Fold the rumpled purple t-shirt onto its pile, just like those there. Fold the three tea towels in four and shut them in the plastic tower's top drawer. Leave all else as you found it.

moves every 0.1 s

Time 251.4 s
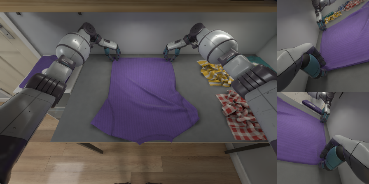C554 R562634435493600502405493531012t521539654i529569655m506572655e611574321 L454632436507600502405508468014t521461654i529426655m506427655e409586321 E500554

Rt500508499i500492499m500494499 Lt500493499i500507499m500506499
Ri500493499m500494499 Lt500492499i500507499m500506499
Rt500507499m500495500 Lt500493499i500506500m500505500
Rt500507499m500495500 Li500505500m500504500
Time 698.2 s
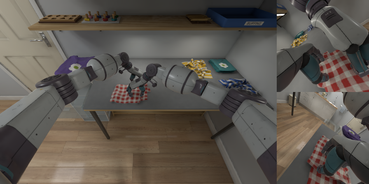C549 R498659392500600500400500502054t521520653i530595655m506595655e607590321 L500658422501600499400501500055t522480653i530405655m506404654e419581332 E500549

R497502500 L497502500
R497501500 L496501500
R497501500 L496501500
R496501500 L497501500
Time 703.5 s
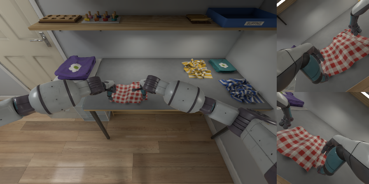C549 R511655391499600505491495600054t521520653i530595655m506595655e616603306 L453654388501600505492505400054t522479653i530405654m506405654e359581290 E500549

hold
L500501500500500500500
L500500500
hold
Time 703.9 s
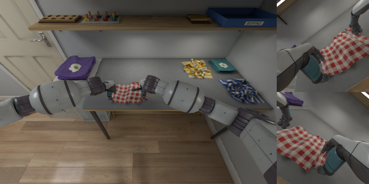C549 R512655391500600505492495600054t521520653i530595655m506595655e616603306 L452654388501600505492505400054t522479653i530405654m506405654e359581290 E500549

hold
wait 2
L501501500
hold
hold
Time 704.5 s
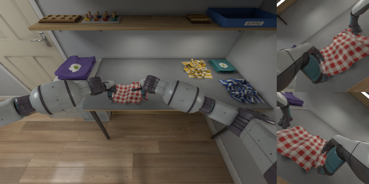C549 R511655391500600505491495600054t521520653i530595655m506595655e616603306 L453654388501600505492505400054t522479653i530405654m506405654e359581290 E500549

hold
R502504500500501500500t500503500i500498500m500498500 L500504502499500500500t500496500i500501500m500501500
R503509500500502500500t500501500i500499500m500499500 L500508505498499500500t500495500i500504500m500505500
R504511500500502500500t500510499i500494499m500496499 L500510506498499500500
R504510501t500502500i500498500m500498500 L500509507498499501500t500497500i500501500m500501500
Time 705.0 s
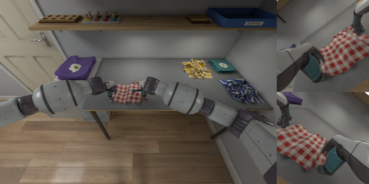C549 R513658391500600504493496600049t522524653i530593655m506594654e616605305 L453657390501600503493503400047t522475653i530408654m506409654e361582291 E500549

R505509501501502500500t500503500i500498500 L500509506498499501500t500489498i500505499m500502499
R504509499t501512498i500491499m500495499 L500509506498499500500t500501500i500499500m500500501
R502509499500501500500t500499500i500499500m500499500 L500508503t500495499i500504500m500503500
R501508500t500497500m500499500 L500507501t500505501i500500501m500500501
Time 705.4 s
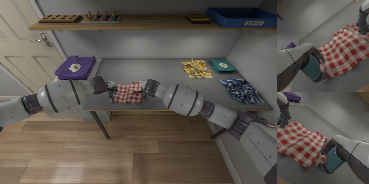C549 R514662391500600505495495600035t522532652i530586654m506589654e616606303 L453660392500600500494500400041t522471653i530410654m506410655e363583293 E500549

R500508500 L500507500
R500507500 L500507500i500499500m500499500e501500502
R500507500 L500507500
R500507500 L500507500
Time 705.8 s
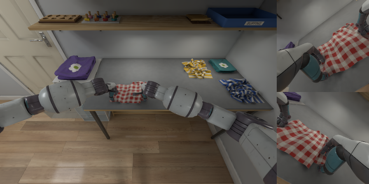C549 R514665391500600505495495600044t522526653i530590655m506590654e616608302 L453663392501600500494500400044t522474653i530410654m506410655e363584293 E500549

Re500499500 L500505500
R500504500
Rt500499501
hold
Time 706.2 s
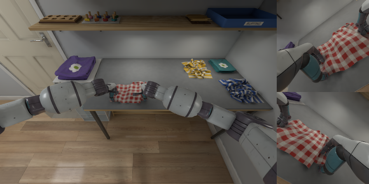C549 R514665392500600505495495600044t521526653i530590655m506590654e615607303 L453664393501600501494501400044t522474653i530410654m506410655e363585294 E500549

Li500499501
Rt500501500i500497500m500498500 Lt500497500i500501501m500503500
R500505502t500505500i500495500m500495500 L500503499t500494500i500504500m500505500
R500505503i500495500 L500503498i500506500m500505500
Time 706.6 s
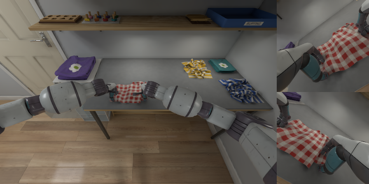C549 R514665392500600504495496600041t521526653i530587655m506588654e615607303 L453664392501600501494501400039t522471653i530411655m506412655e363585294 E500549

R500505504i500495500m500495500 L499503497t500495500i500506500m500505500
R501505504t501506500i500495500m500495500 L499503497t500496500i500506500m500505500
R501505504t501507499i500495500m500495500 Lt499496500i500507500m500505500
R501505505t501508499i500495500m500495500 L500503498t499496500i500508499m500505500
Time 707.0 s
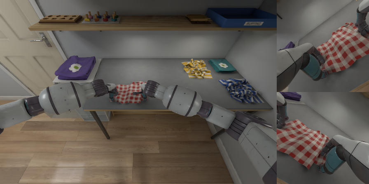C549 R514665393500600504495496600035t521526654i530581655m506581654e615607304 L453664391501600501495501400028t522466653i530416655m506419655e363585293 E500549

R501505505i500495500m500495500 L500503497t500496500i500508499m500505500
R500505504t500507500i500495500m500495500 L500503496t500496500i500502499m500505500
R500505504i500495500m500495500 L500503496t500495500m500505500
R501505504t501507500i500494500m500495500 L500503497t500495500m500505500
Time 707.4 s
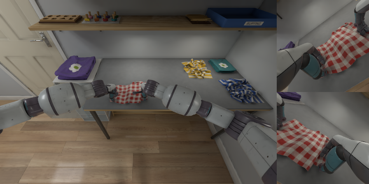C549 R514665394500600504495496600026t520528654i530575655m506575654e614607304 L453664390501600501494501400018t521460653i530420655m506425655e362585292 E500549

R502505505t501509499i500494500m500495500 L499503497t500496500m500505500
R501506505t501510499i500494500m500495500 L499503497t500495500m500506500
R501506504i500494500m500495500 Lt500495500m500506500
R501505503t500508500i500494500m500495500 L500503498t500495500m500506500
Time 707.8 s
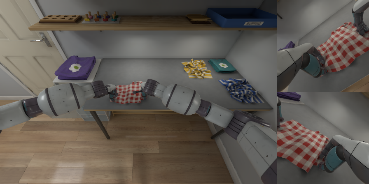C549 R514665395500600504495496600014t521534654i530568655m506569654e614607305 L453664389501600501494501400010t522455654i530419654m506431655e362585292 E500549

R501506504t501508499i500493499m500495500 L499503497t500495500m500506500
R501506505t500509499m500495500 L499503497t500495499m500506499
R501506504t501510499m500495500 L499503497t500494499m500501499
R501506504m500496500
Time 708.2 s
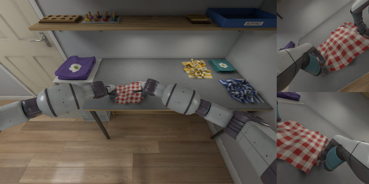C549 R514665396500600504495496600002t521539654i530561654m506563655e613607305 L452664388501600501494501400005t522452654i530419654m506434655e361585291 E500549

Rt500508500 L500503498
Rt500509499 Lt500497499m500502499
R501506501t500510499 Lt501483494i500510497m501507497
Rt501511499 Lt503470487i500519494m501512494
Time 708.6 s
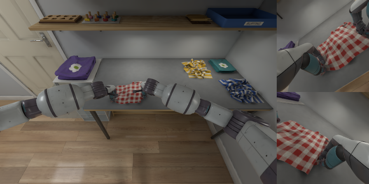C549 R514665397500600504495496600000t521543654i530561654m506561655e613607305 L453664387501600501494501400001t522448653i530421654m506432655e361585291 E500549

Rt501510499 L499503500t504464482i500522492m501515493
Rt501512498
Rt502516495i500494498m501495497
Rt503530488i499484493m501490494
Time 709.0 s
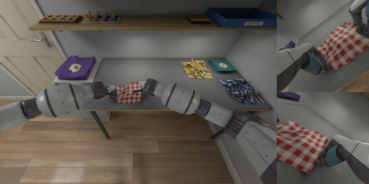C549 R514665397500600505495495600000t521547655i530561654m506562656e613607305 L452664387501600501494501400000t524444652i530425653m505434655e361585291 E500549

Rt506542480i498476488m502486492
R501503501t506541480i498477488m501486492 L499500500
R502497500 L499495500
R502491499e505494502 L498489500i499519493m502513493
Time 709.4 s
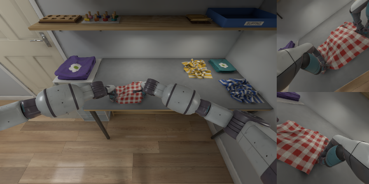C549 R514665396500600505495495600000t522549654i530560654m511562655e613607304 L452663386501600500494500400000t524443652i530425653m505435655e361584290 E500549

R502486499 L498485499
R504485498 L498485498
R507486496501500500500 L497487496502500500500
R510487494502499500500 L496487496503501500500
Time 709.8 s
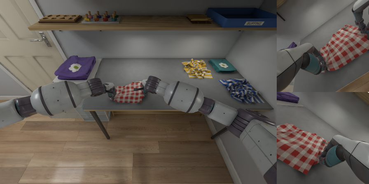C549 R516658396500600506495494600000t522549654i530560654m511562655e617604305 L451657386501600502494502400000t525444652i530425653m506435655e359582289 E500549

R511487493503499500500 L496487496504501500500e492492493
R512487494503499501500 L496486497504501500500e492492494
R511487494502499501500 L496487496504500500500e492493493
R511488493502499500500 L496488496503500499500
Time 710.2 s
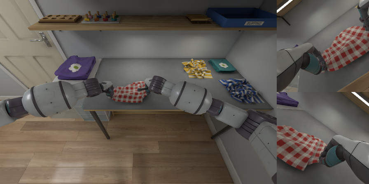C549 R521653393499599510494490599000t522549654i530560654m511562655e623602301 L449651384501600508493508401000t525444652i530425653m506435655e355578286 E500549

R511485495503499500500 L496486497504501499500
R511487494502499500500 L496487496504501500500
R511487494502499500500 L496487496504500500500
R509490495502499500500 L497489497503500500500
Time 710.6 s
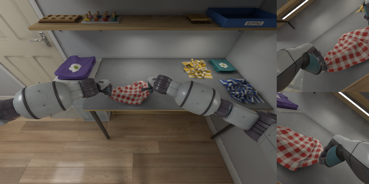C549 R525646391499599514492486599000t522549654i530560654m511562655e629599298 L448645383501599514493514401000t525443652i530425653m506435655e352576282 E500549

R504496497 L498496498
hold
hold
hold
